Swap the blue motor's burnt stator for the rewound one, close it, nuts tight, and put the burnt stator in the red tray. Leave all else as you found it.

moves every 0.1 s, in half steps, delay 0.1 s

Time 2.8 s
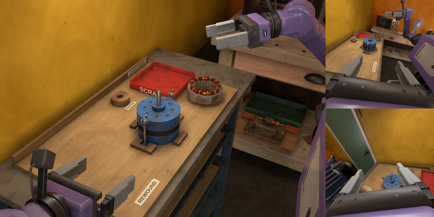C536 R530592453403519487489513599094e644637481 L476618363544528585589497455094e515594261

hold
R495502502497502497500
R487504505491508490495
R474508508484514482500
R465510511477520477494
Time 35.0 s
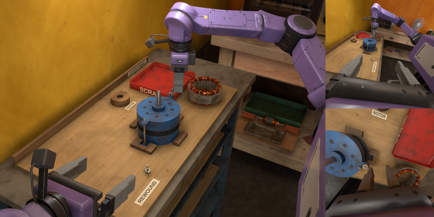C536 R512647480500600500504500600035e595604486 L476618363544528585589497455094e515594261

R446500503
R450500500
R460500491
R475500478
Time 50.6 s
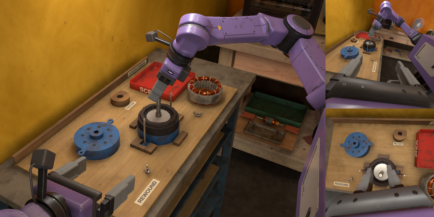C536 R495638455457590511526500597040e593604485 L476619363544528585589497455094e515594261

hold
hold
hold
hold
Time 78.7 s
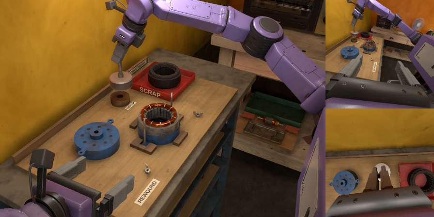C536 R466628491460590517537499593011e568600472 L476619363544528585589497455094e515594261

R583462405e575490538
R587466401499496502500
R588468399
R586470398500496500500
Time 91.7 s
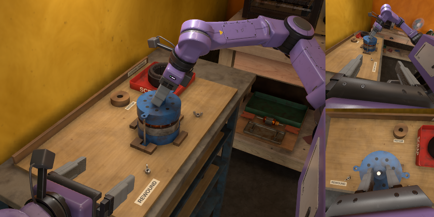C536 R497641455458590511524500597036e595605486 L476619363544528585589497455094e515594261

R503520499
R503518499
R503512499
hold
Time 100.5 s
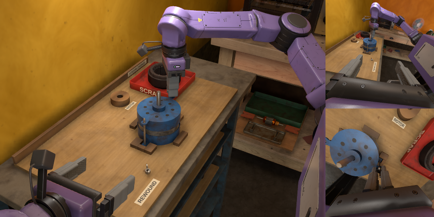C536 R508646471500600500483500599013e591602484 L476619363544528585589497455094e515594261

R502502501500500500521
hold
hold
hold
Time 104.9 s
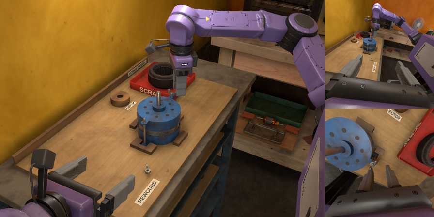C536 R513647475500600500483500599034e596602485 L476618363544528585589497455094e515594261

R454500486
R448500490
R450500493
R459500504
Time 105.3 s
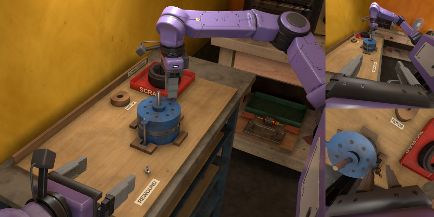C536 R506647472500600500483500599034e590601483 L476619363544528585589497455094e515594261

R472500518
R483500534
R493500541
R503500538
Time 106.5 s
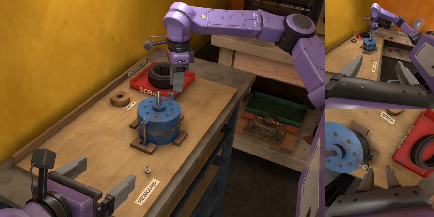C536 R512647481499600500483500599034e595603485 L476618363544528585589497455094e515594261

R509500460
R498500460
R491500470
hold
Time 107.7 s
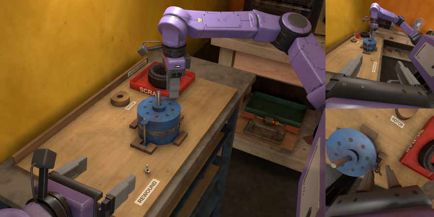C536 R507647473500600500483500599034e591602484 L476618363544528585589497455094e515594261

R466500509
R478498525
R487496536
R493472532
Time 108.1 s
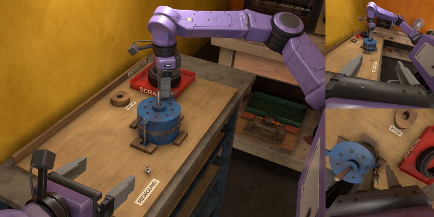C536 R501647474500600500483500599034e585601481 L476618363544528585589497455094e515594261

R495446517502498501500
R496420494502484501500
R497412468500468500500
R491428435500456500500
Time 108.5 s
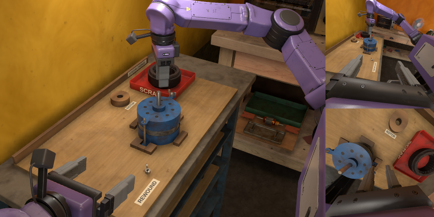C536 R500638477500600500479500598034e583597480 L476618363544528585589497455094e515594261

R488452407500452500500
R484476383500450500500
R483488370500450500503
R482494361500450500500
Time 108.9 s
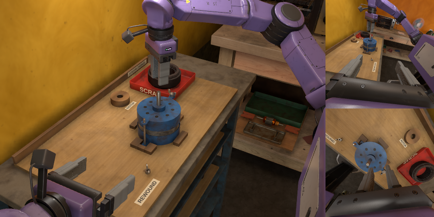C536 R498630461500600500452500588034e580592475 L476619363544528585589497455094e515594261

R483496359500450500500
R482500361498450499500
R483504366498450499500
R482514376498450499500e448502460
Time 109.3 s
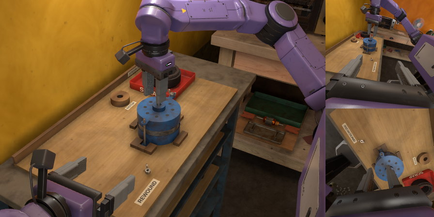C536 R495630438500600500429500570037e573589469 L476619363544528585589497455094e515594261

R486526389500450500500e452510466
R488544407500450500500
R490562423497450501500
R492582444497450501500
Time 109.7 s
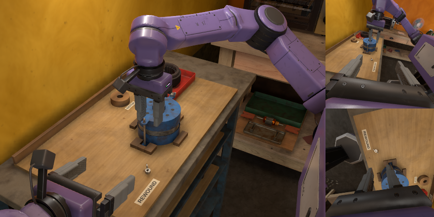C536 R493634419500600501412500547037e565589462 L476619363544528585589497455094e515594261

R495598461497452501500
R497604477500450500500
R499602488500450500500
R500584496500450500500
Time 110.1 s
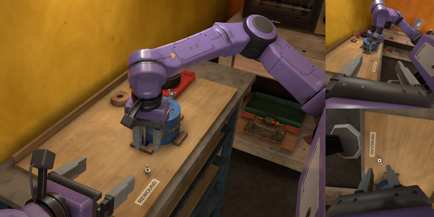C536 R492651413500600500402500519037e560596462 L476619363544528585589497455094e515594261

R500562500500452500500
R502536501499460502500
R502516501500468500500
R500504500498480499500
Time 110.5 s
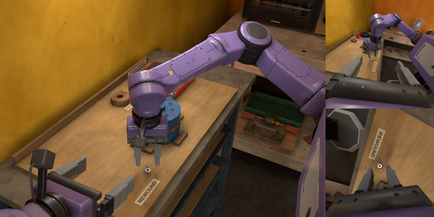C536 R492661413500600500400500493037e558601463 L476619363544528585589497455094e515594261

hold
hold
hold
hold
R502518501
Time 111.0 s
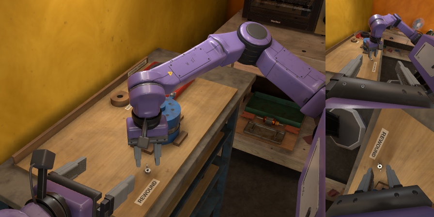C536 R492661413500600500401500486037e558601463 L476619363544528585589497455094e515594261

R504536502
R504546502
R501542503
R500526500
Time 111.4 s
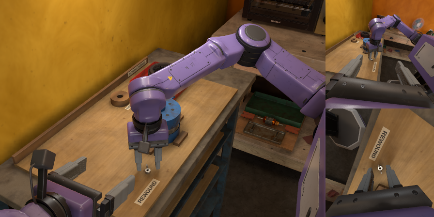C536 R492665413500600500401500486037e558603464 L476619363544528585589497455094e515594261

R500514500
hold
R502500501502500501463
hold
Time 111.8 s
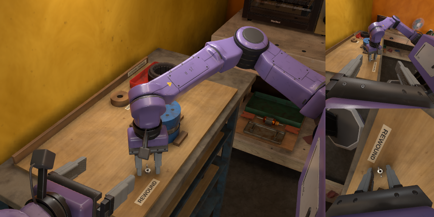C536 R492669413500600500401500486037e557604464 L476618363544528585589497455094e515594261

hold
R500500500
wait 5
R497500501
hold
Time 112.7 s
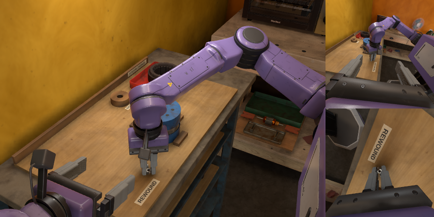C536 R492669413500600501401500486013e557604464 L476619363544528585589497455094e515594261

hold
hold
R501476503
R500450509499498502500
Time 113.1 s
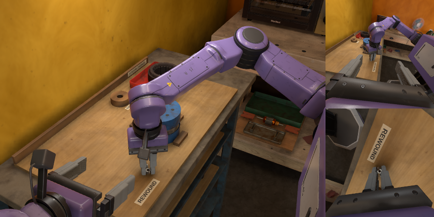C536 R492669413500600501401500486013e557604464 L476618363544528585589497455094e515594261

R496420529499484502500
R494406548500468500500
R493398567501456498500
R490398578501452498500
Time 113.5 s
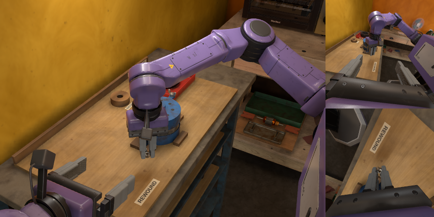C536 R491656418499600500403499476013e560599465 L476618363544528585589497455094e515594261

R489398585501450498500
R490400583500450500500
R492416573500450500500
R493438560500450500500
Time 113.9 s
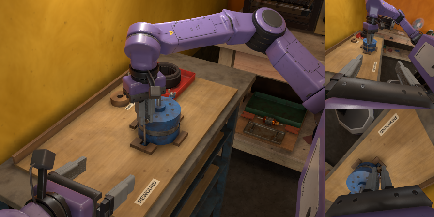C536 R489639432500600500414500449013e565592465 L476619363544528585589497455094e515594261

R495472541501450498500
R497498523501450498500
R498508510500450500500
R499506502500454500500
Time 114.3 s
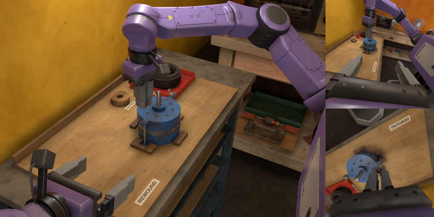C536 R488634439500600500432500426013e567589465 L476619363544528585589497455094e515594261

R500502500500468500500
hold
hold
hold
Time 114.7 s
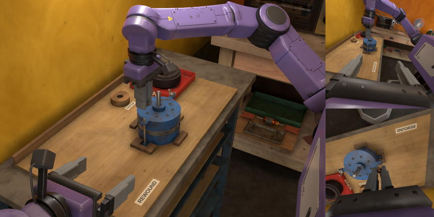C536 R488635439500600500446500416013e567589465 L476618363544528585589497455094e515594261

hold
R502522501
R501542503
R501552503
R499546502499502502500
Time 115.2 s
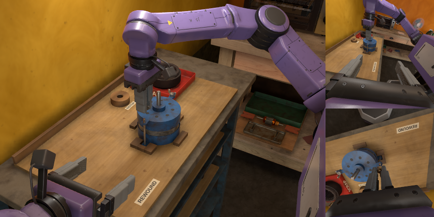C536 R488639439500600500446500416013e567590466 L476618363544528585589497455094e515594261

R500532500499514502500
R501518498500530500500
R500510500500542500500
R500506500500546500500
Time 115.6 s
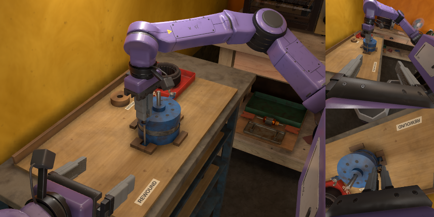C536 R488644439500600500438500422013e567593468 L476618363544528585589497455094e515594261

R500506500500546500500
R500508500500546500500
R499510502500548500500
R499510502500548500500
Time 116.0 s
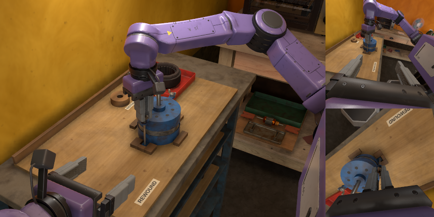C536 R488645439500600500419500441013e567594468 L476618363544528585589497455094e515594261

R499508502500548500500
R499508502502548501500
R499506502502546501500
R499504502502542501500
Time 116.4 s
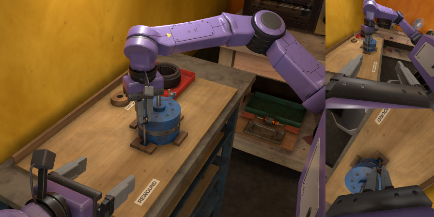C536 R488646439500600500406500466013e567595468 L476618363544528585589497455094e515594261

R499502502500528500500
hold
hold
hold
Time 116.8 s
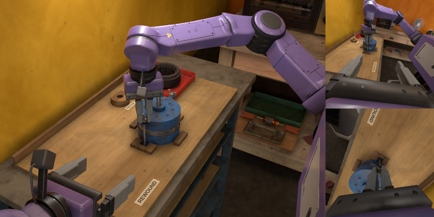C536 R488646439500600500402500481013e567595468 L476618363544528585589497455094e515594261

hold
R499502502500500500521
hold
hold
hold
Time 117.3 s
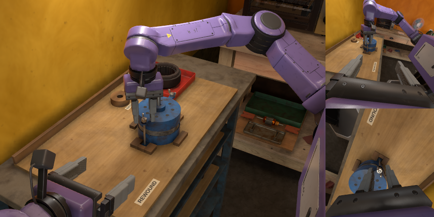C536 R488647439500600500402500482034e567595468 L476619363544528585589497455094e515594261

R500500489
R499500471
R495500461
R489500460
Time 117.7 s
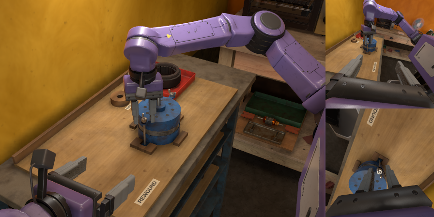C536 R488647438500600500402500481034e566595468 L476618363544528585589497455094e515594261

R479498469
R468500479
R462500492
R463500504
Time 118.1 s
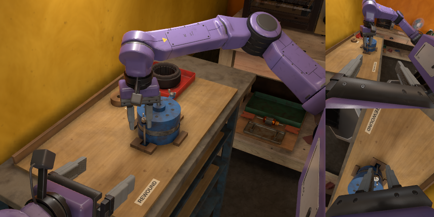C536 R485647432500600500402500481034e562595464 L476618363544528585589497455094e515594261

R469500517
R479500532
R487500545
R490500552
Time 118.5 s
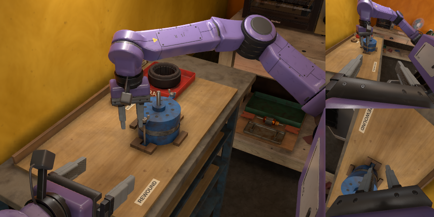C536 R480647434501600500402500481034e559596461 L476619362544528585589497455094e515594261

R493502551
R501502542
R516500529
R533498519
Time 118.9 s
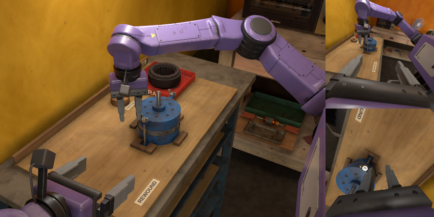C536 R479647442500600499402500481034e560596463 L476619363544528585589497455094e515594261

R542500510
R539500500e529502528
R531500483
R520500465
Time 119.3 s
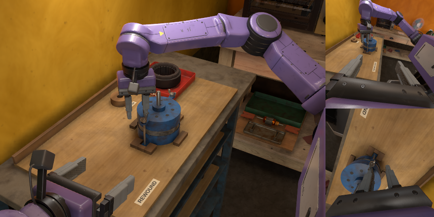C536 R484647444500600500402500481034e565596467 L476618363544528585589497455094e515594261

R514500454
R513500447
R507498450500500500500
R498498460
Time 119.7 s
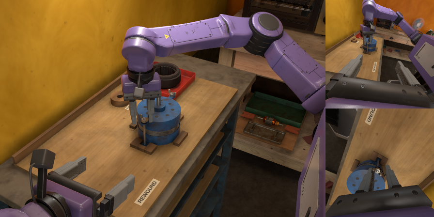C536 R487647438500600500402500481034e565596468 L476619363544528585589497455094e515594261

R482500470
R468502479
R461500489
R462500501
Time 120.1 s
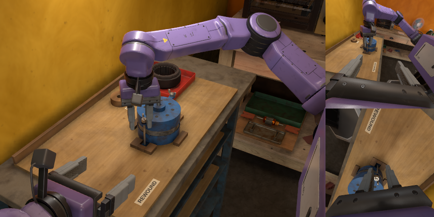C536 R485647432500600500402500481034e562596465 L476618363544528585589497455094e515594261

R469500517
R480502535
R488502547
R489500554
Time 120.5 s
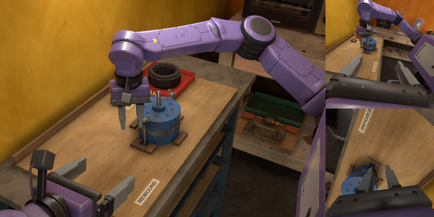C536 R480647433500600500402500481034e559596462 L476619362544528585589497455094e515594261

R493500551
R502500540
R518500528
R533500519
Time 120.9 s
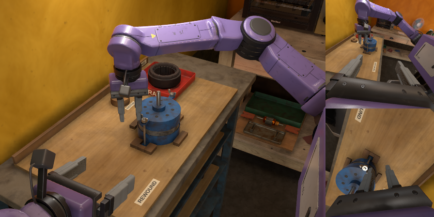C536 R479647442500600500402500481034e560597463 L476619363544528585589497455094e515594261

R539500511
R539500502
R531500485
R519498467
